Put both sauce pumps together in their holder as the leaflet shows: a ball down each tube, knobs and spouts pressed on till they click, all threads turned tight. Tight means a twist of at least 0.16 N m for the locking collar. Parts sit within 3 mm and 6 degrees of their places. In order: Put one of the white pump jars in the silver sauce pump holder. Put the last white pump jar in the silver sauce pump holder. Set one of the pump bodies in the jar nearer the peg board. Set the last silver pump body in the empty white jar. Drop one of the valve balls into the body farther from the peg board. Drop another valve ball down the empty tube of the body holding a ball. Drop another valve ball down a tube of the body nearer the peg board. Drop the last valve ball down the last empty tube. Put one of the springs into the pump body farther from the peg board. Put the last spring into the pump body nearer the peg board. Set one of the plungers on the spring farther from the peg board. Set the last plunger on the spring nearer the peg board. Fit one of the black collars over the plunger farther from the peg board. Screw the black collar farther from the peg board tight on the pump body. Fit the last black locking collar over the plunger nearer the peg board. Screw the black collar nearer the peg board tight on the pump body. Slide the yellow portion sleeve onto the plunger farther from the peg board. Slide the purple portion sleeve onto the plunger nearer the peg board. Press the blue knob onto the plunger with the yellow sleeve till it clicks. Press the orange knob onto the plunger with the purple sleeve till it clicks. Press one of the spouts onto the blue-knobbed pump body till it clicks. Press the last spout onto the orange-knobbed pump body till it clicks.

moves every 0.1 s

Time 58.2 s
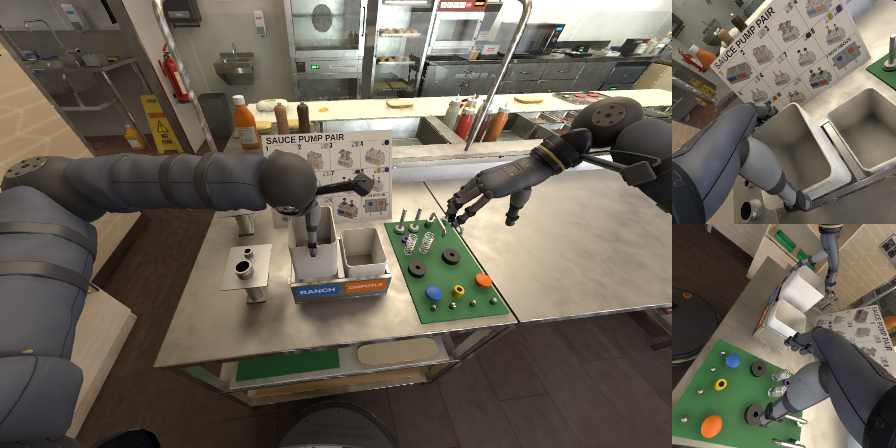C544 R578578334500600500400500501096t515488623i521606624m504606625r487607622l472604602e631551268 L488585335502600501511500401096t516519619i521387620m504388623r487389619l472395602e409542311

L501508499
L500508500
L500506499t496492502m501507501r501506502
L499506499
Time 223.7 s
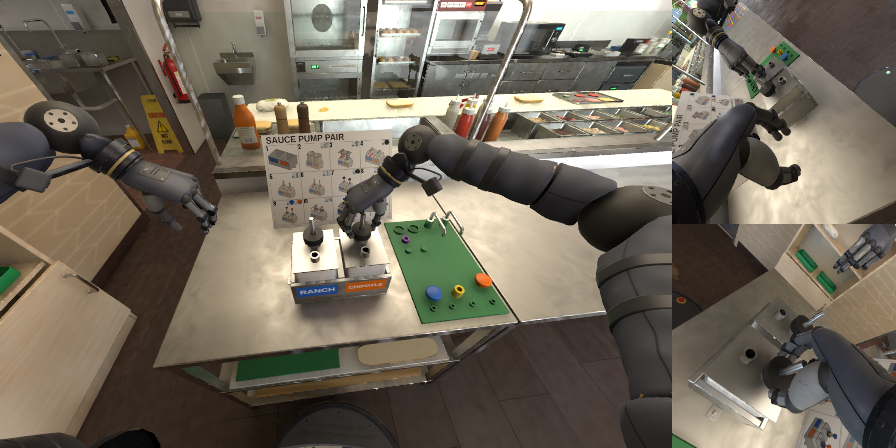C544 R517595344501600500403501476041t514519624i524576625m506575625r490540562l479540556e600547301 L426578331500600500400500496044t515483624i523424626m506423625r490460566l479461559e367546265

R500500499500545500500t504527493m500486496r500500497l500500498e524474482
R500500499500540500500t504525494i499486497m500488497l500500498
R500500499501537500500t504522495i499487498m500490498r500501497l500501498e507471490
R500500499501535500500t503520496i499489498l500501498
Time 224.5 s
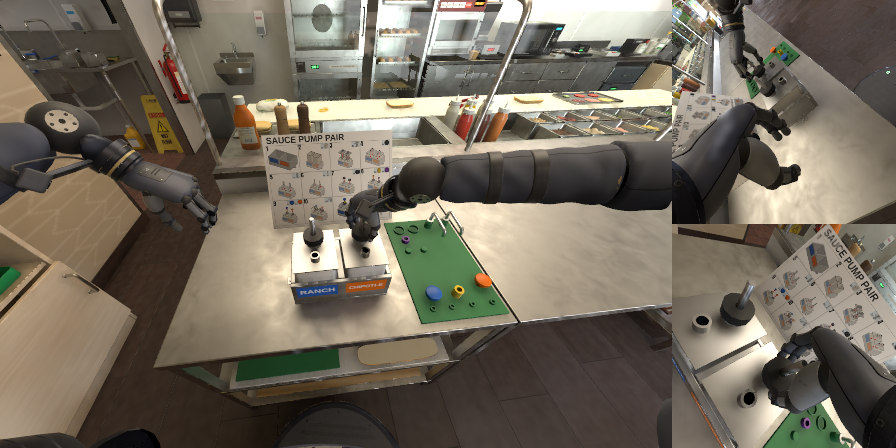C544 R517596344500600499449500586042t514518624i524576625m506575625r490542556l478541551e604528295 L426579331500600500400500496044t515483624i523424626m506423625r490460566l479461559e367546265

R499500500500544499500t504522495i499488498m500489497r500501499
R499500500500548499500t503524495i499487498e463491518
R499500500500550499500t503525494m500489497
R499500501501550499500r500501500e453495518
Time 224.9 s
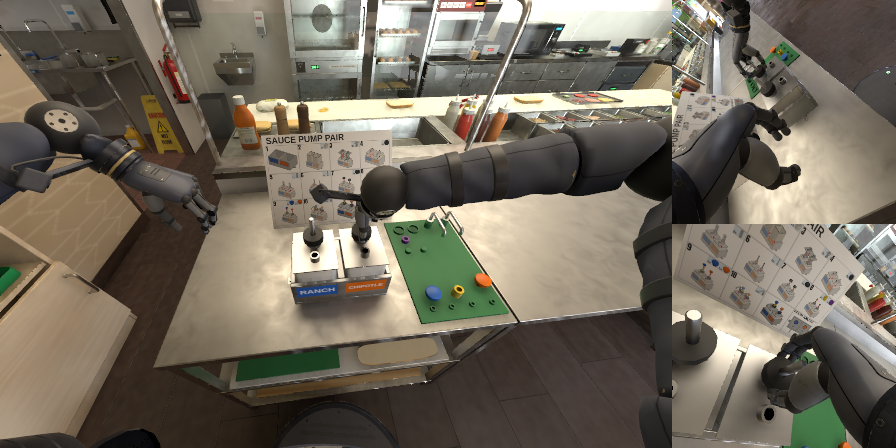C544 R517596344499600499517501599042t515518624i524575626m506574625r490543556l478542551e589524302 L426578331500600500400500496044t515483624i523424626m506423625r490460566l479461559e367546265

R499500501500550499500
R499500501500549499500t504524494m500490497e456501513
R499500500500541498500
R499500500499530498500t504523495i499488498 L500500500
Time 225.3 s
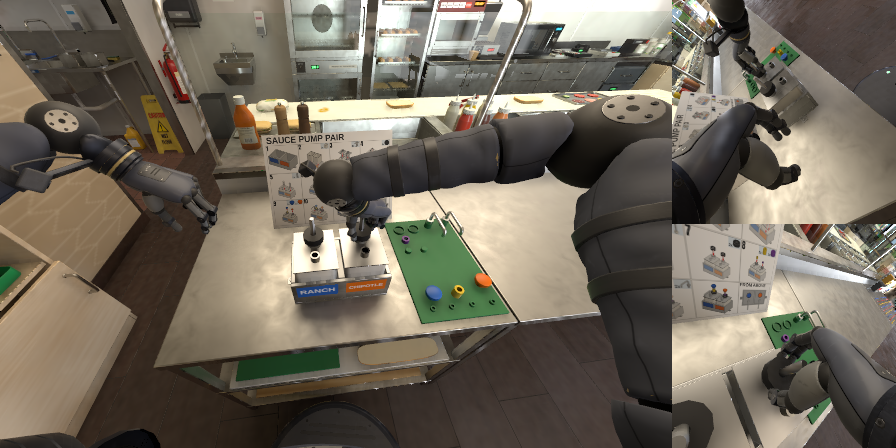C544 R517596344499600501576500564041t514518624i524575626m506574625r490543556l478542551e572524308 L426578331500600500400500496044t515483624i523424626m506423625r490460566l479461559e368546265

R500500500499517499500t504522495
hold
R500500500500501500500t504521496m500491498
Rt503515497i499491498m500494498
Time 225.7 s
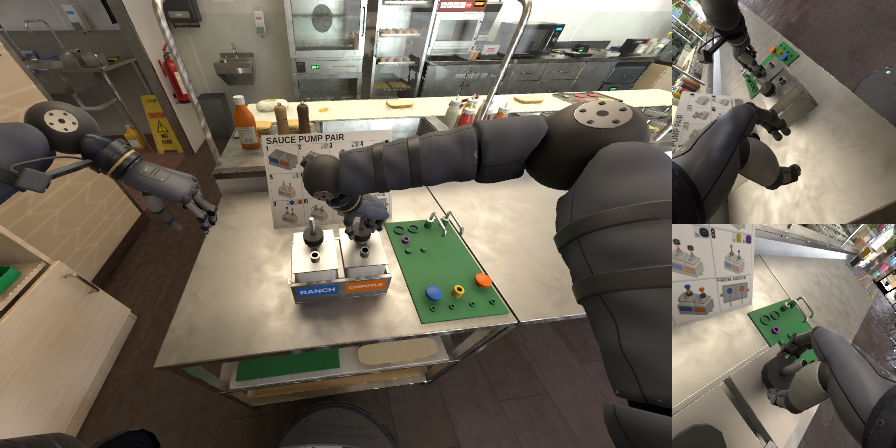C544 R517596344500600500585500552042t515518624i524575626m506574625r490543556l478542551e569525309 L426578331500600500400500496044t515483624i523424626m506423625r490460566l479461559e367546265

Rt502512498i499493499m500495499
R499500501500501500500t501505500i500497500m500498500
R499499501500503500500t500499500i500501500m500501500
R499499500500504500500t500498500i500502500m500502500
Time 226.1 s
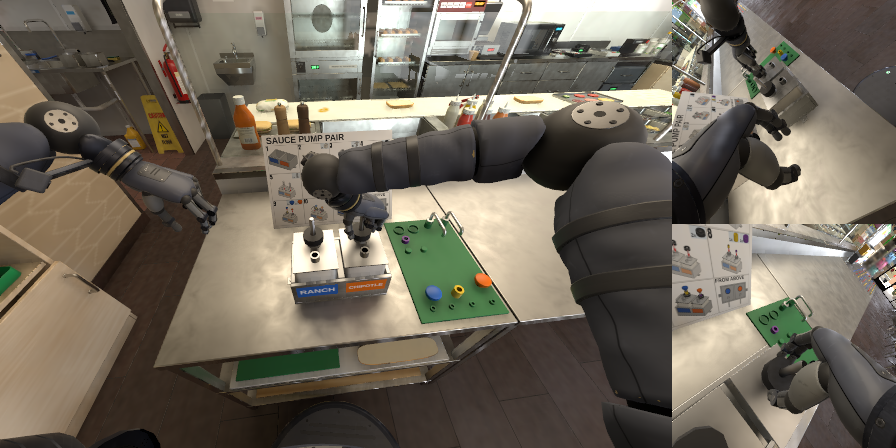C544 R517596344500600500587500550045t514516625i524577626m506576626r490543556l478542551e568526309 L426578331500600500400500496044t515483624i523424626m506423625r490460566l479461559e367546265

R499500500t501497500i500503500m500503500
R500500500500492500500t501497500i500504500m500503500
R500500500500479500500m500503500
R501500500500466500500t500498500i500502500e524492493
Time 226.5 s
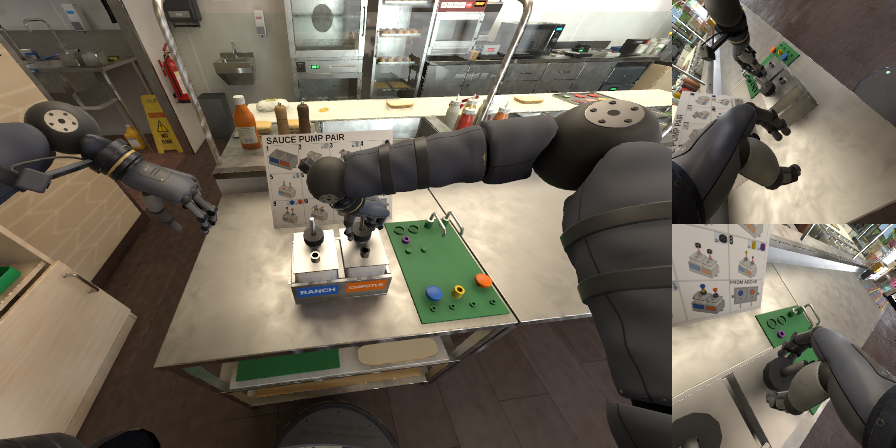C544 R517596344500600500579500561051t515514624i524580626m506579626r490543556l478542551e571525308 L426579331500600500400500496044t515483624i523424626m506423625r490460566l479461559e368546265

R501500500500455500500r500499502l500499501
R501499499500449500500i500499500r500497503l500499504
R501500499500448500500t500501500r500498506l500499503e544501484
R501500500500449500500m501500500r500500505l501499505
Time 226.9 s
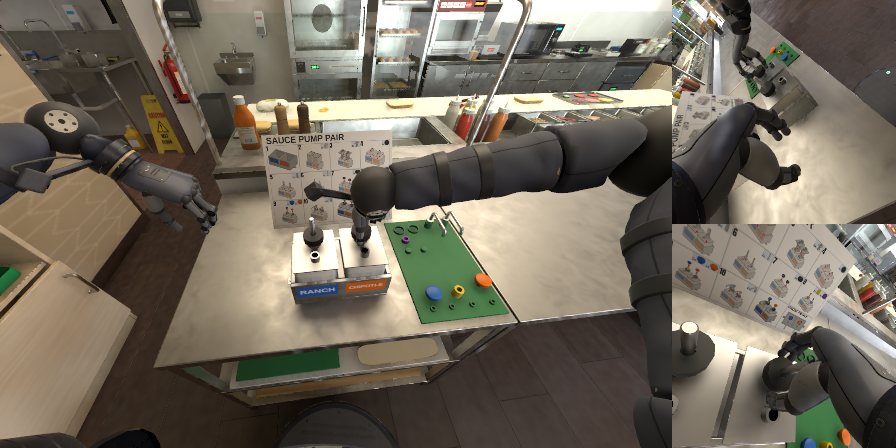C544 R517596344501600500508500600052t515513624i524580626m506580626r490541560l478540554e588524303 L426579331500600500400500496044t515483624i523424626m506423625r490460566l479461559e367546265

R500499500500450501500r500500504l500500503e542507481
R500499500500454501500l500500503
R501499500500459501500r500500502l500500502e523502486
R501500500500462501500r500500502
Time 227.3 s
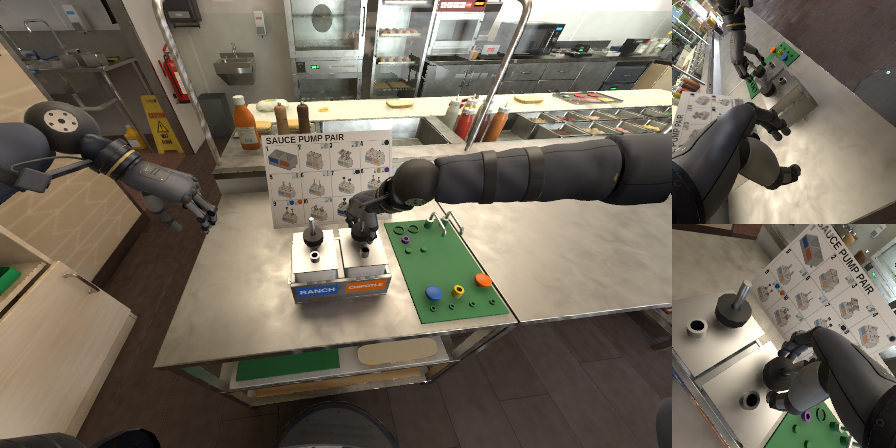C544 R517596344501600500443501582051t515514624i524580626m507580625r490541564l478540558e602526296 L426578331500600500400500496044t515483624i523424626m506423625r490460566l479461559e367546265

R500500501500464501500r500500502
R500500501500466501500l501500501
R500499501500467501500r500499501e507526502
R500500501500464500500e504544507
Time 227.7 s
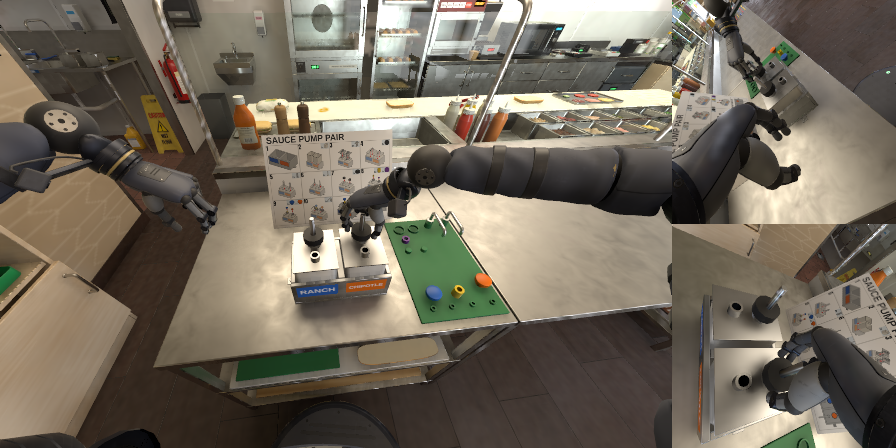C544 R517595344500600500410500543051t515514624i524580626m507580625r490540565l479540559e606532295 L426578331500600500400500496044t515483624i523424626m506423625r490460566l479461559e367546265

R500500500500461500500l500499501e498552510
R501501500500458500500e486543514
R501501500500453500500
R500500500500449500500
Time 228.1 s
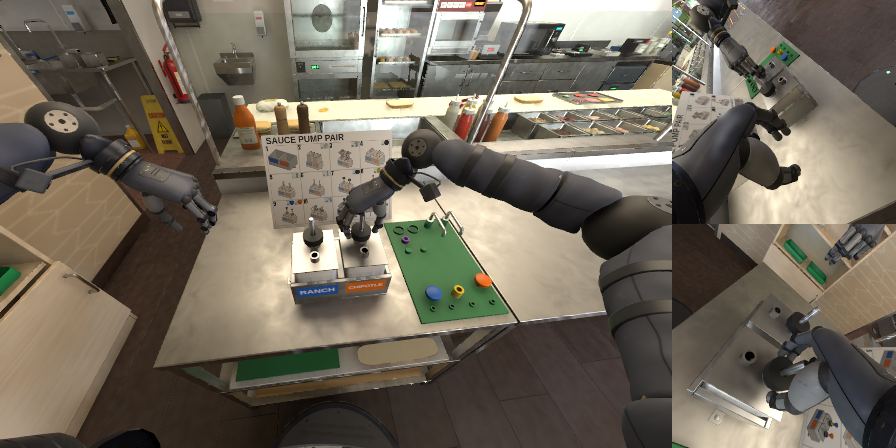C544 R517596344500600500403500477051t515514624i524580626m507580625r490540566l479539560e601551301 L426579331500600500400500496044t515483624i523424626m506423625r490460566l479461559e367546265

R499500501500448500500
R499500500500454499500e457499520
R499500500500465499500e467491513
R500500500501478499500
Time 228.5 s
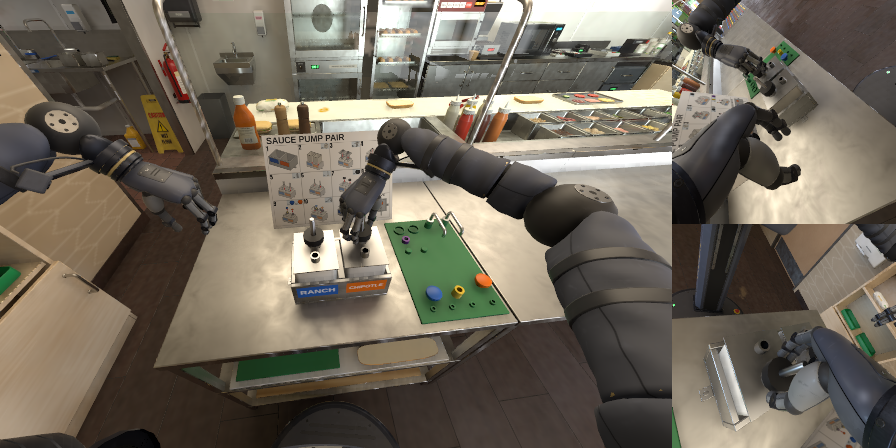C544 R517596344499600500434499425051t515514624i524580626m507580625r490540566l479539560e585552309 L426579331500600500400500496044t515483624i523424626m506423625r490460566l479461559e368546265

R501499500501491499500
R501500500500498499500 L501499500
R500500500
R500500500500500500500
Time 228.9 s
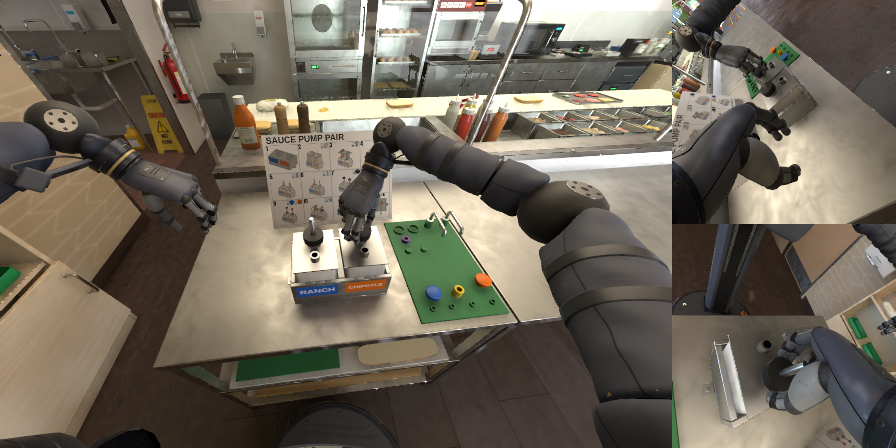C544 R517595344500600500438500422051t515514624i524580626m507580625r490540566l479539560e582551309 L426578331500600500400500496044t515483624i523424626m506423625r490460566l479461559e367546265

hold
R500500500500501500500t500508500i499491500m500491500
R500500500500502500500t500503500i499498500m500498500
R500500500500503500500t501512498i499494499m500494498r500501499l500500498
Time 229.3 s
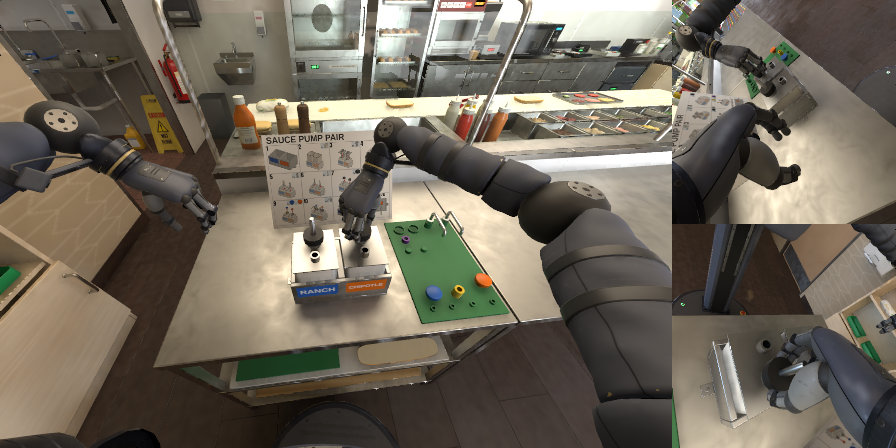C544 R517595344500600500436500423046t515516625i524577626m507577626r490540566l479539560e582551309 L426578331500600500400500496044t515483624i523424626m506423625r490460566l479461559e367546265

R500500500500504500500t502522495i499491498m499492497r500500497l501500497
R500500500500509500500t503529493i499486497m499487496
R500500499500517500500r500500497l501501497
R500500499500529500500t502528493i499485497m500486497r500500497e528497489
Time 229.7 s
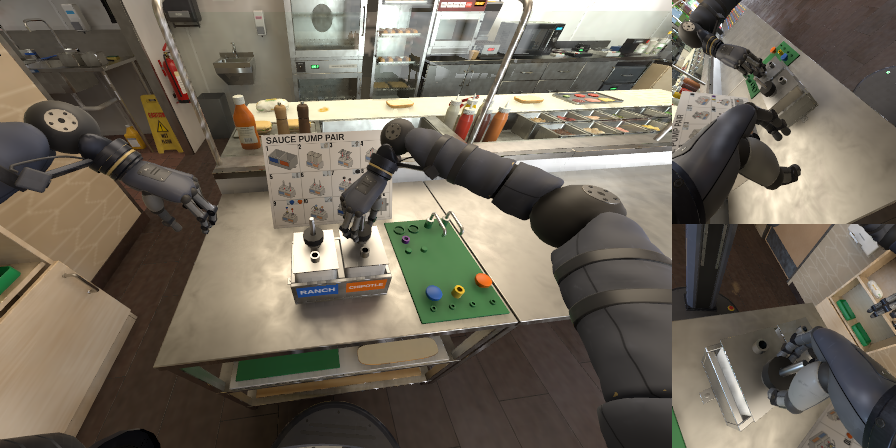C544 R517596344500600500422500438042t515518624i524575625m506575625r490540562l479540556e587552308 L426578331500600500400500496044t515483624i523424626m506423625r490460566l479461559e368546265

R501500499500542500500t502529492l500500498
R501500499501549500500r500500497l500500498
R501500499501550500500l500500498e537486478
R501500500500548501500
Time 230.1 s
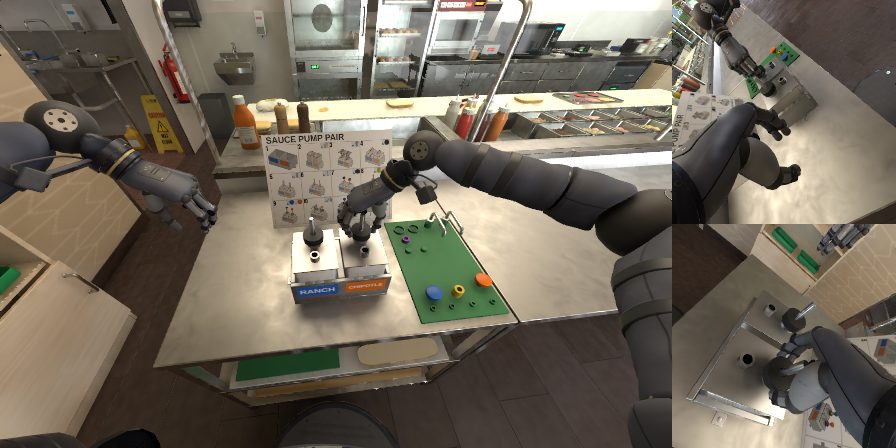C544 R517596344501600500400501496042t513518624i524575625m506575625r490540560l479540554e602548300 L426578331500600500400500496044t515483624i523424626m506423625r490460566l479461559e367546265

R500500500500543501500t505529492m499486496r500501498l500501498e517474486
R500500499500539500500
R500500499500537500500
R500500499500536500500i498485497r499501498l500501499e499485498
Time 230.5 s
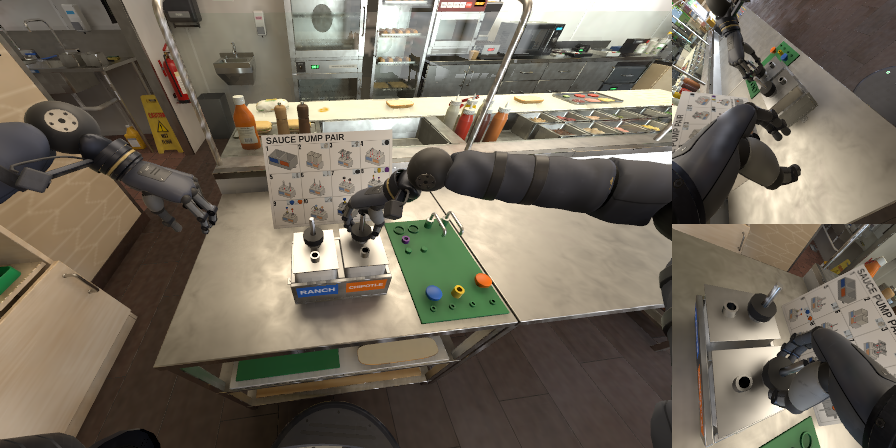C544 R517596344500600500420500560041t514519624i524575625m506575625r490541558l478541552e608537295 L426578331500600500400500496044t515483624i523424626m506423625r490460566l479461559e367546265

R500500499500537500500e495504504
R500500500500542499500e491517510
R500500500500546499500r500502499
R499500501500540500500
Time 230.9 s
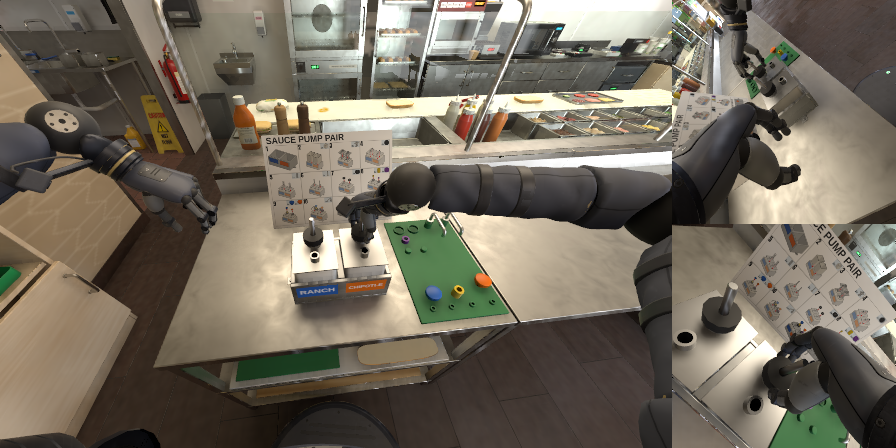C544 R517596344500600500471500596041t514519624i524575625m506575625r490542556l478542551e604540298 L426579331500600500400500496044t515483624i523424626m506423625r490460566l479461559e367546265

R499500501501532499500
R500500501500531499500
R501500501500532499500
R500500500500529499500e473492512
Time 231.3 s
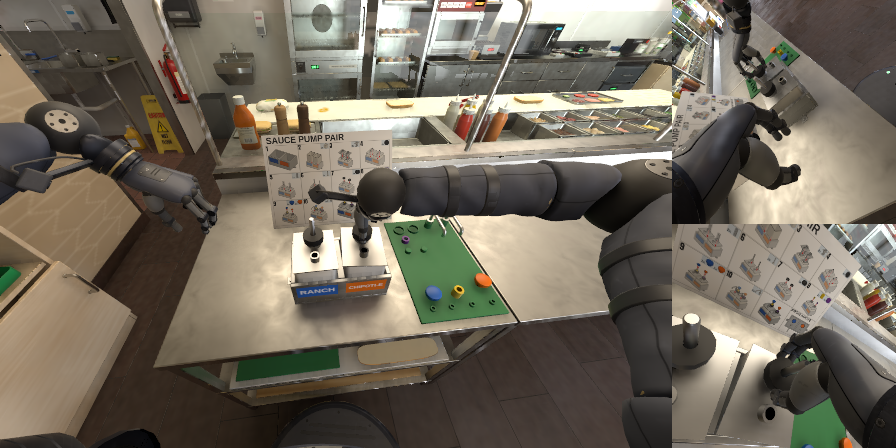C544 R517596344499600500516500599041t510519624i525574625m506576625r490543556l478542551e594540304 L426579331500600500400500496044t515483624i523424626m506423625r490460566l479461559e367546265

R500500500499524499500t509529493e476489509
R500500500499514499500t511528493
R500500499500506499500t513529492
R500500499500502500500
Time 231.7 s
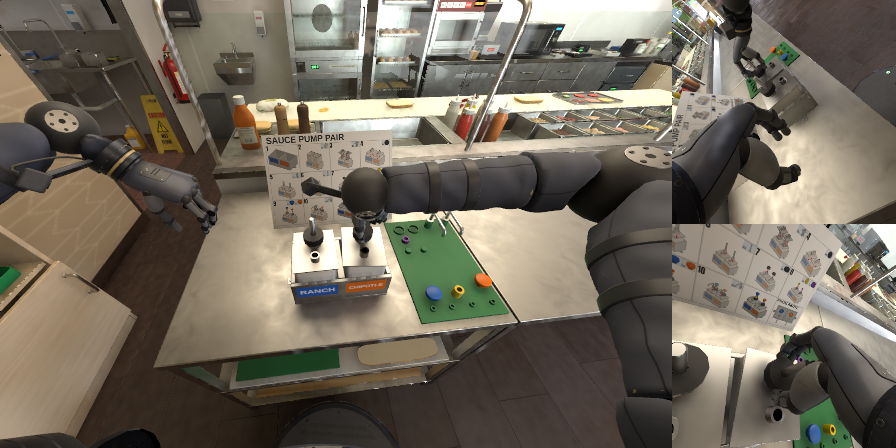C544 R517596344500600501533499594041t510519624i525574625m506576625r490543556l478542551e588537306 L426579331500600500400500496044t515483624i523424626m506423625r490460566l479461559e367546265

hold
R500500500499502500500t514529492i497486497m499484495
R500500500499507500500
R499500499500513500500
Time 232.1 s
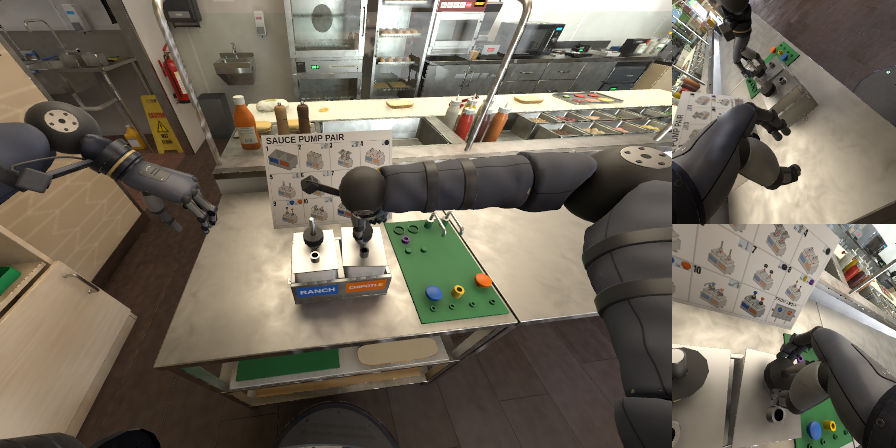C544 R517596344499600500538500592041t511519624i524574625m507577625r490543556l478542551e587537307 L426579331500600500400500496044t515483624i523424626m506423625r490460566l479461559e367546265

R500500499500515500500
R501500499500514499500t514528492
R501500499500509499500
R502500498499505500500t516528492
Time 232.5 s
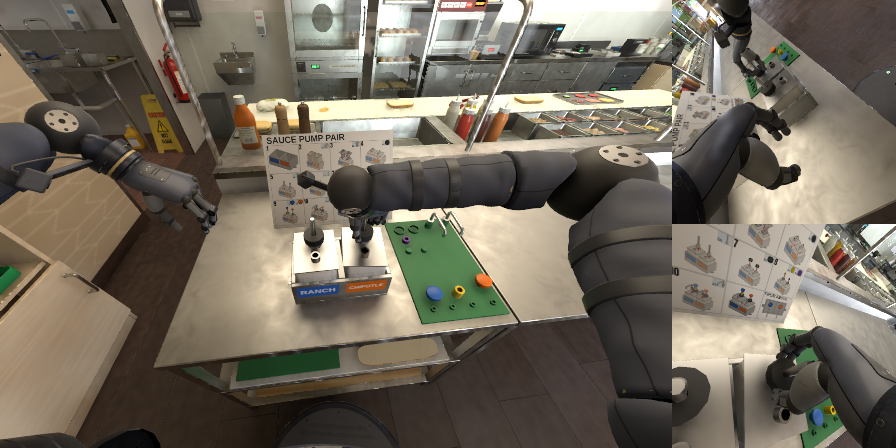C544 R517596344500600501550499587040t510520624i525573625m507578625r490543556l478542551e583537308 L426579331500600500400500496044t515483624i523424626m506423625r490460566l479461559e368546265

R502500498
Rt517528492m498482495
Rt513523495i497490498m498485496
R503500498500501500500t506509499i499496499m499494499
R505500498500500500500t500499500i500501500m500501500
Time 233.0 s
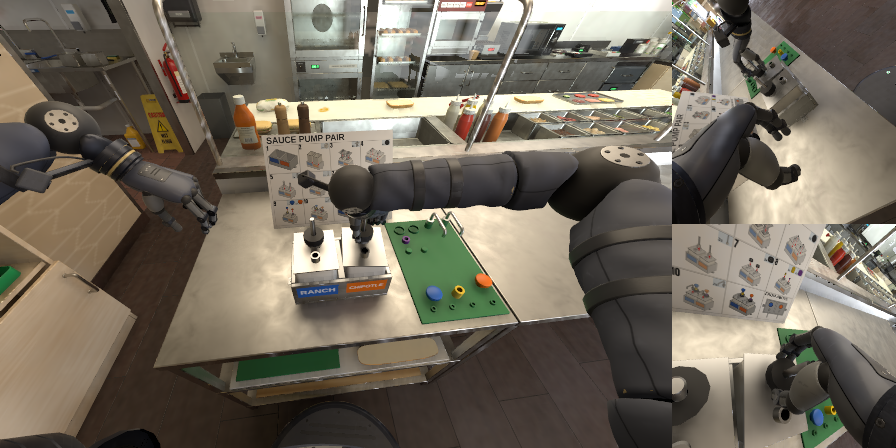C544 R517596344499600501549500587041t510519624i525573625m508578625r490543556l478542551e584538308 L426579331500600500400500496044t515483624i523424626m506423625r490460566l479461559e368546265

R505500498499500499500t500498500i500502500m500502500
R504500499499499499500t500497500i500503500m500503500
R502500499500498500500t499497500i499503500m500504500
R501500499500498500500t501495500i499504500r500499502l500499503
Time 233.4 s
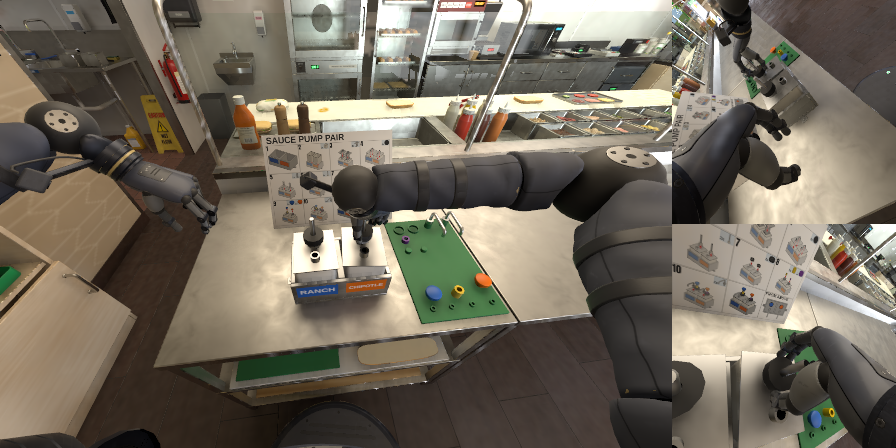C544 R517596344500600500547500588049t510515624i525578625m508582625r490543556l478542551e585538308 L426579331500600500400500496044t515483624i523424626m506423625r490460566l479461559e367546265

Rt503497500i498504500m499500500r500498506
Rt504499500m499497500r500498504l501498506
Ri499500500m499497500r500498506
Ri500499500r500499505l500500503
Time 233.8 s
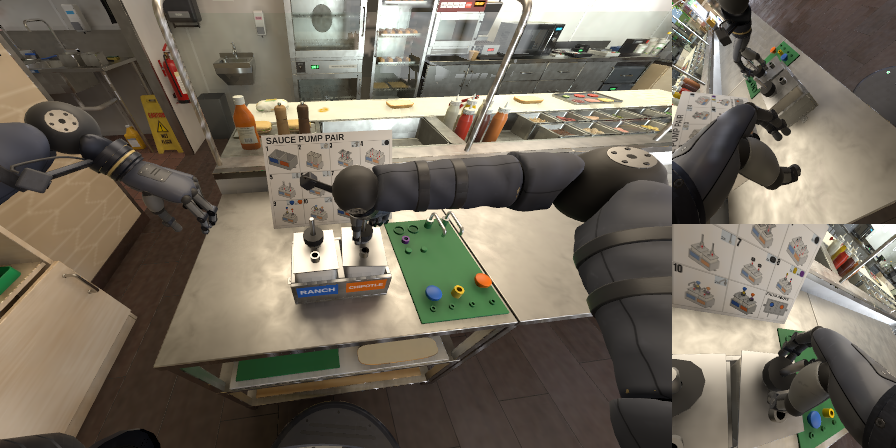C544 R518596344500600500546500589052t514513624i523580625m507580625r490540562l479539557e585538308 L426579331500600500400500496044t515483624i523424626m506423625r490460566l479461559e368546265

Rt501504501i500497500m500497500r500499505l500500503
Rt501505501i500495500m500495500r500500503
Rt501505500i500495500m500495500
Rt500505500i500499500m500499500
Rt501505499i500498500m500497499
Rt501516497i499493499m500492498r500500497l501500498
Rt502526494i499487498m499487496
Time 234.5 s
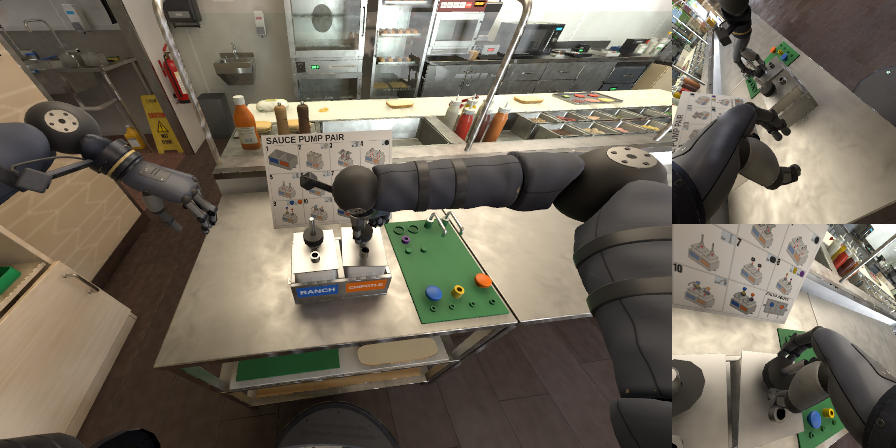C544 R518596344500600500546500589044t515518624i524577626m507577625r490540566l479539559e585538308 L426578331500600500400500496044t515483624i523424626m506423625r490460566l479461559e367546265

Rt502528493i499485497m499485496r500500497l501500497
Rt503528492i499484497m499484495r500500497
R500499500500497500500t503528492r500500497l500500498e504495498
R499499500500493500500m500485496r500500497l500500498
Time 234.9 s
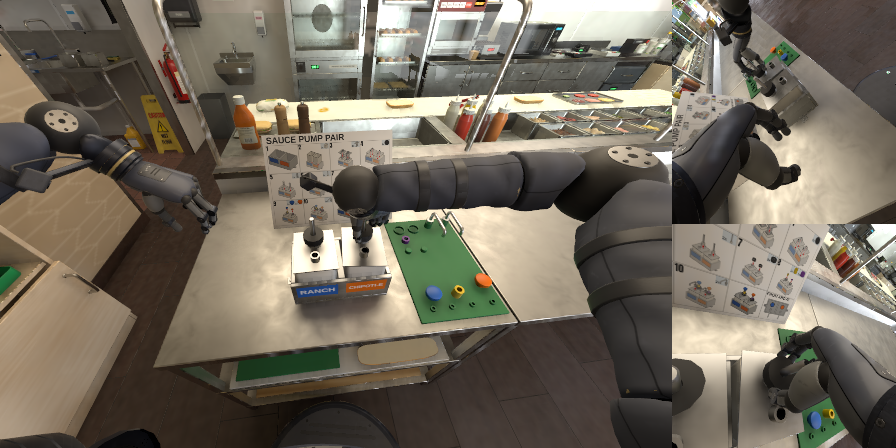C544 R518596344500600500545500589041t515519624i524576625m505576625r490540562l479540556e585537307 L426578331500600500400500496044t515483624i523424626m506423625r490460566l479461559e367546265

R499499500500492500500r500500497l500500498
R499499500500492500500
Rt500527492m501486496r500501497l500501498
R500499500500498500500t499526493i498485497m501487496l500501498
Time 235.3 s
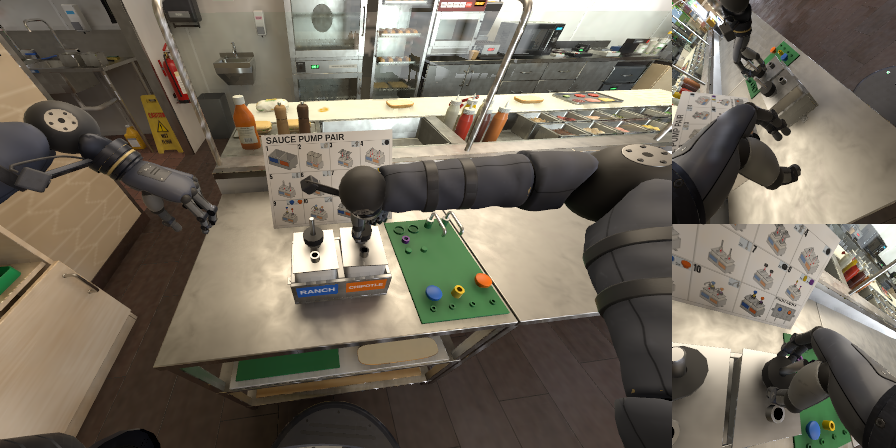C544 R517596344500600500536500593041t517519624i524576625m505575625r490540559l479540554e587536306 L426578331500600500400500496044t515483624i523424626m506423625r490460566l479461559e367546265

Rt499525493i498486497
Rr500501499l500501498
Rt499525494m500488497
Ri499487498r499501499l500501499
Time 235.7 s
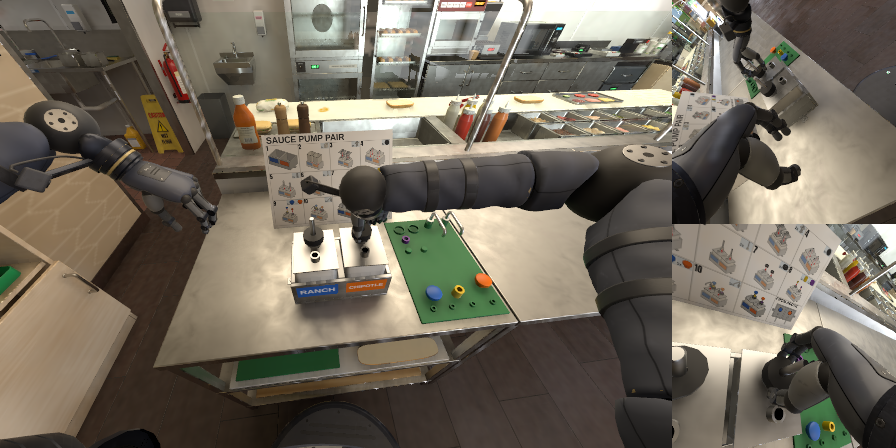C544 R517596344500600500535500594042t516519624i524576625m506575625r490541557l478541551e587536306 L426578331500600500400500496044t515483624i523424626m506423625r490460566l479461559e367546265

hold
R500499499
Rt498524494r500502499
hold
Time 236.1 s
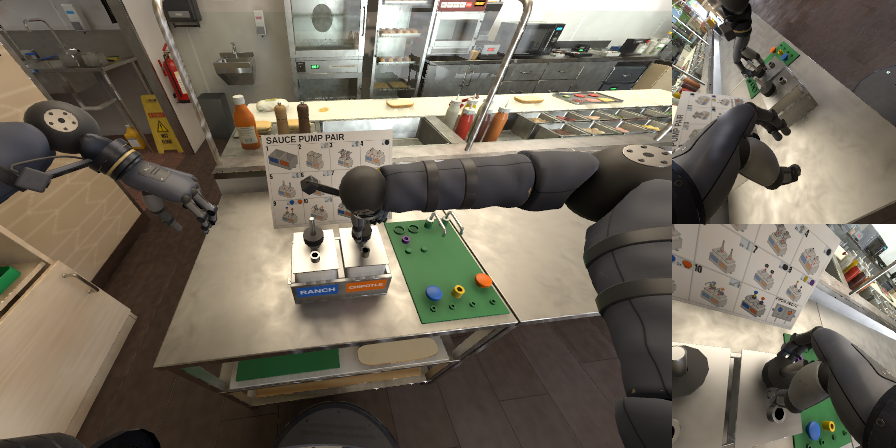C544 R517596344500600500535500594042t516519624i524576625m506576625r490542556l478542551e587536306 L426578331500600500400500496044t515483624i523424626m506423625r490460566l479461559e367546265

hold
Ri498488498
hold
Rt499515497i499492499m500492498
R501498500t500504500i500498500m500498500
Rt500499500i500501500m500501500
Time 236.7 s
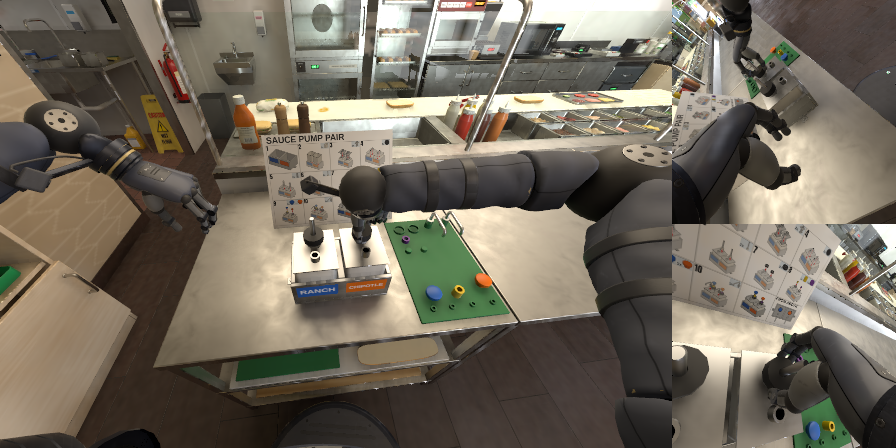C544 R517596344500600500535500594043t515518625i524576626m506576626r490543556l478542551e587536306 L426578331500600500400500496044t515483624i523424626m506423625r490460566l479461559e368546265

Rt500498500i500502500m500502500
R500498499t500497500i500504500m500504500
Rt500497500i500504500m500504500
R500497500t500497500
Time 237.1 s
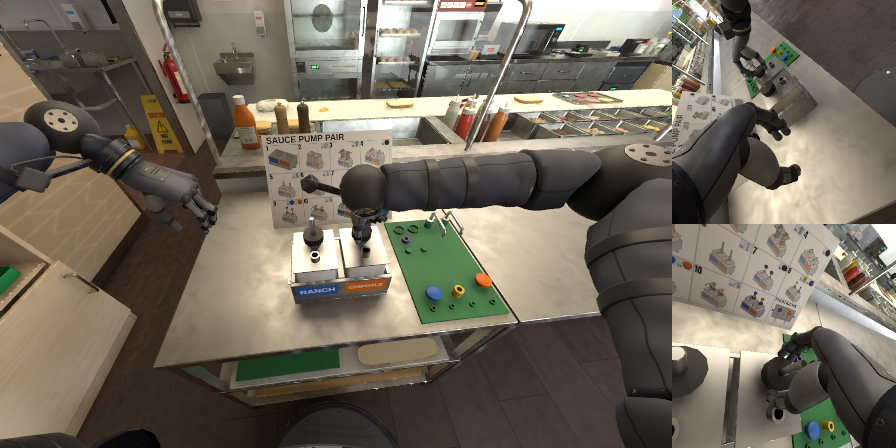C544 R517595344500600500535500594050t515515625i524580626m506580626r490543556l478542551e587536306 L426578331500600500400500496044t515483624i523424626m506423625r490460566l479461559e367546266

R501489500i500500499m500501500r500500503l500499501
R507484497500497500500i500499500r500498506l501498505
R521489492500492500500t500500499m500499500r500496506l500498504
R535498488500488500500t500501500r500498506l501499506
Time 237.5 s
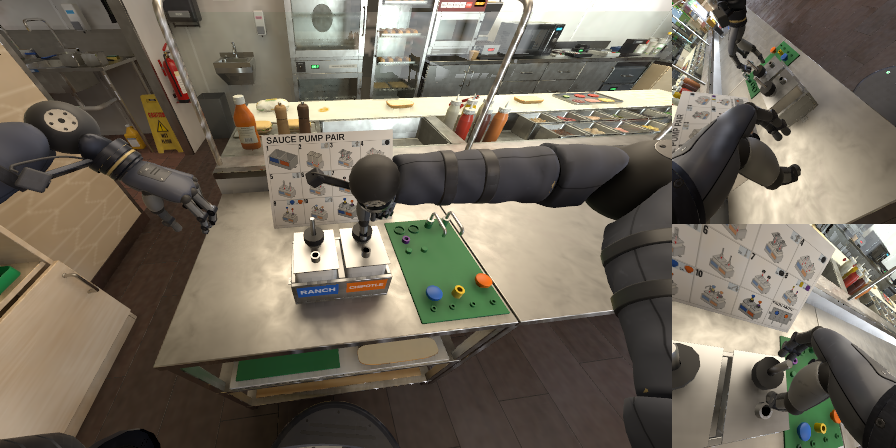C544 R522590342501600500529500596052t515513624i524580625m506581626r490541561l478540555e594534303 L426578331501600500400501496044t515483624i523424626m506423625r490460566l479461559e368546265

R543509485500485501500r500500503e552506469
R545517484500484501500r500501503l501500504e555511462
R544520484500483500500r500500502l500500502e552515457
R544520484500483500500e548515451
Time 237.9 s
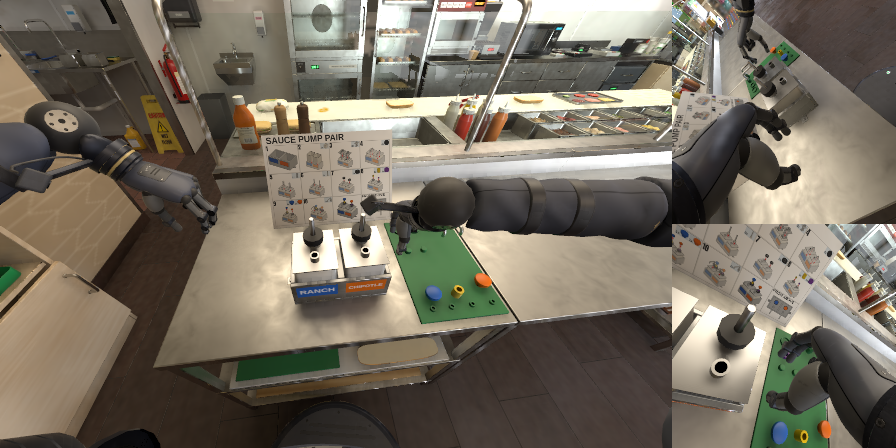C544 R540596336500600500505500600051t515514625i524580626m506580626r490541565l479539559e616539287 L426578331500600500400500496044t515483624i523424626m506423625r490460566l479461559e367546265

R544519484500484500500r500499501
R544519484499484500500
R544519485499484500500
R544519485500484500500
